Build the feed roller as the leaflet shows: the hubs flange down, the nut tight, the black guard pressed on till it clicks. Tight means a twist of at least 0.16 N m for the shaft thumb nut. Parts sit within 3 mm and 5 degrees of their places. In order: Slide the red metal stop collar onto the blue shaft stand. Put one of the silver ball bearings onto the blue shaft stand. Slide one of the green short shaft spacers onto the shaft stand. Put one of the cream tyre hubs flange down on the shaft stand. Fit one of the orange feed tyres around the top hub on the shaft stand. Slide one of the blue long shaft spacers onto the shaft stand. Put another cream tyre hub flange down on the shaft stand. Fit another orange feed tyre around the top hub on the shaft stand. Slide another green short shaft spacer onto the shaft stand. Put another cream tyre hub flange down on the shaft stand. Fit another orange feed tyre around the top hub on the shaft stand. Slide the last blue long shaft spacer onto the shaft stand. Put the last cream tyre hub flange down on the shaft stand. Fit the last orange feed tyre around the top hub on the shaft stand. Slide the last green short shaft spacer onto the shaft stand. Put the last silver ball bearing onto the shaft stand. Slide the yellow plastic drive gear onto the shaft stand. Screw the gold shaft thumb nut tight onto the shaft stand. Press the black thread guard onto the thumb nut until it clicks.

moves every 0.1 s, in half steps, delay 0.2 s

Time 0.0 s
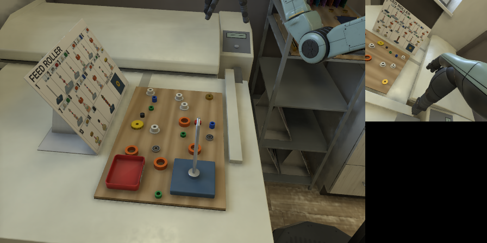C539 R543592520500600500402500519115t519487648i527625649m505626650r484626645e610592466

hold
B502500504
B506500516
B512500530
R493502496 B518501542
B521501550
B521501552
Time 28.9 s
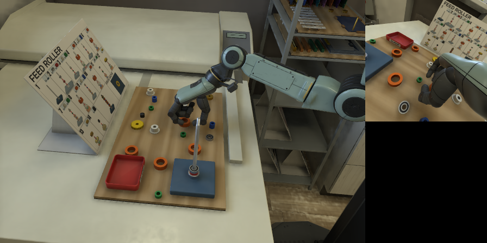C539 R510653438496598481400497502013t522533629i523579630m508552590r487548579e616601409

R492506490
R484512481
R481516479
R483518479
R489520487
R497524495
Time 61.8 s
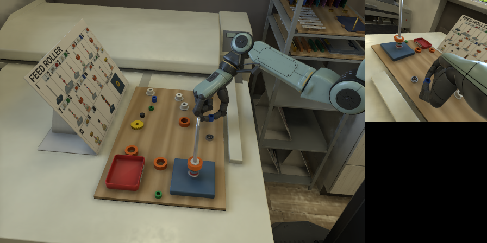C539 R527646438506596473406496467005t522538628i524571631m508553578r487550570e617601414

R465434435498516500500t500505498i501495497m500500498r500501498
R467434436500516500500t501506498i501494497
R469432436500516500500
R474432433498516501500
R479432430498518501500t500507498i501492497m500501499
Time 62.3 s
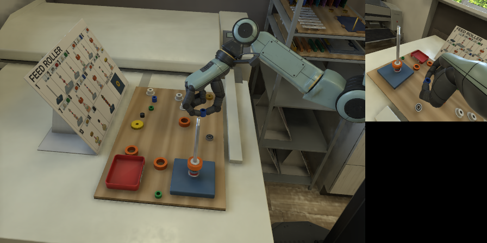C539 R518627420502596473402497481004t523539628i524571631m508553576r486551568e617602408

R485432430498518500500
R489432429500516500500
R492434428500514500500
R494436426498512501500
R495446431498508501500
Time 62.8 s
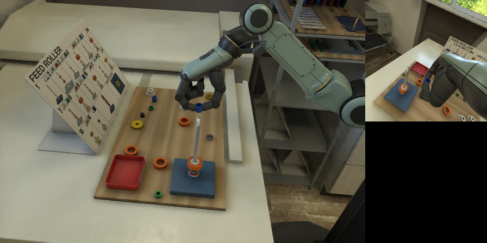C539 R514606398497596473400497499005t522539629i524571631m508554575r487551568e615602403

R497462439500506500500
R497492462
R500516485
R500518498498498500500i501494496
Rt500504499i501496498
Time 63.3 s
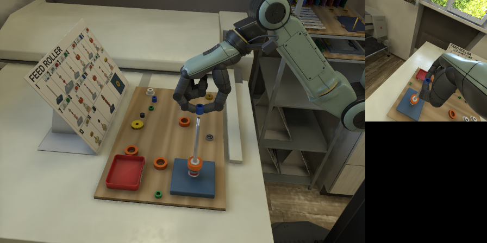C539 R514602387496596473400497502005t522539629i524571631m508554575r486551568e614601399

Rt500503499m500499501
Rm500499502r500500501
Rr500499502
R500502500m500500502
R500506500
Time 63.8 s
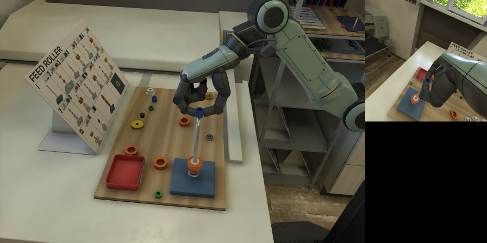C539 R514603387496596473400497502005t522538629i524571631m508553577r487551569e614602399

R500512500
R500520500
R500524500
R500524500
R500522500
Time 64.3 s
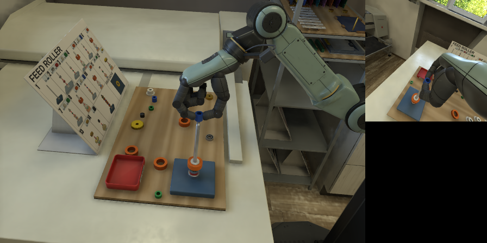C539 R514607387496596472400497502005t522538629i524571631m508554578r487550570e617602399

R500526500
R500542500
R500562498
R500578498
R500590500
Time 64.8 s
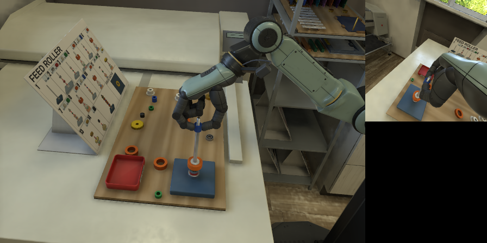C539 R514617387497596472400497502005t522538629i524571631m508554578r487550570e622603398

R500590500t501505498
R502582500t501506498i501495497m500500499r500501499
R500560500i501494497m500500498r500501498
R500536500t501507497i501493496
R500516498t501507497i501492496
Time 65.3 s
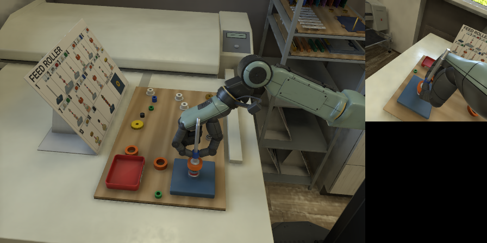C539 R514639387497596472400497501004t522539629i524571631m508554577r486551569e629604398

Rt501505498i501495497
Rt501504499i501495498
Rt500505498
R500500500t500503499i500497499
Rt500501500i500499500
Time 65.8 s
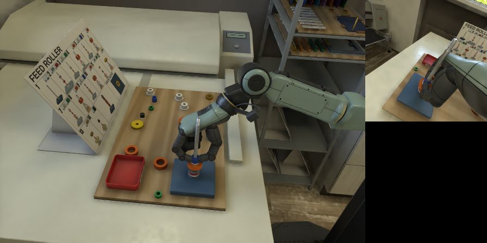C539 R514641387496596472400497502004t523539629i524571631m508554576r486551568e630604398

Rt500499500i500500499
Ri500501500
Rt500499500
Rt500499500i500501500
Rt500497500i499503500
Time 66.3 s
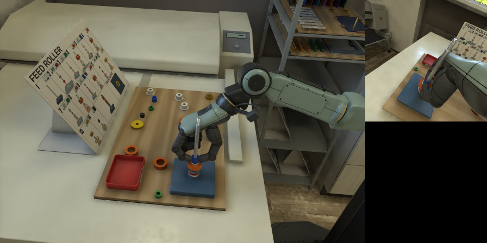C539 R514641387496596472400497502006t522537629i524572631m508554576r486551568e630604398

Rt500493500i499509499m500499504r500499503
Ri499507500m500500507r500498507
Rt500498500m500500507r500497508
R501498502i500501500m500500507r500498508
R501496521t500502500m500499506
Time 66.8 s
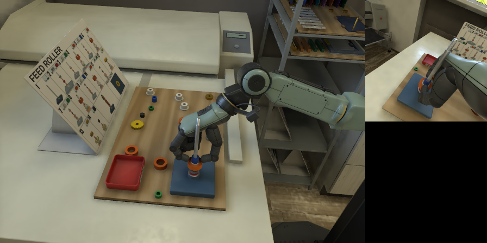C539 R514641387496596472400497502017t522531629i523580631m508553583r487549574e630604398

R501492544m500499505r500500503
R500494570m500500503r500500502
R497500590t500498500i500502500
R496506602
R495512608
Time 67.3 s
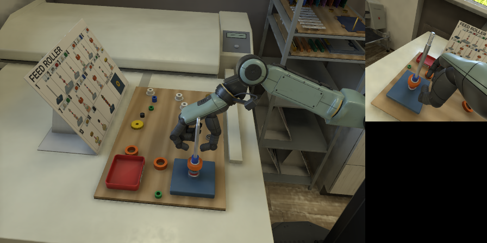C539 R513641404496596472400496502016t522532629i523581630m508552589r487548580e627604400

R494514610
R492514610
R492514610
R495514608
R495514608
